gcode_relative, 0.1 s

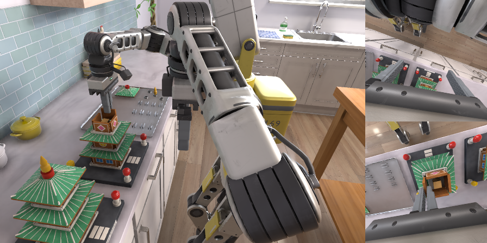R 449 6 1120, 0 0 -100, 13 99 0, 6. L 200 259 1233, 0 0 -100, 0 100 0, 110. Base. Camera 206 669 1516, -1 -84 -55, -100 -2 4

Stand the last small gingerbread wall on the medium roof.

T1 G91 G1 X0.2 Y1.1 Z-1.2 A0.0 B0.0 C0.0 S7.1
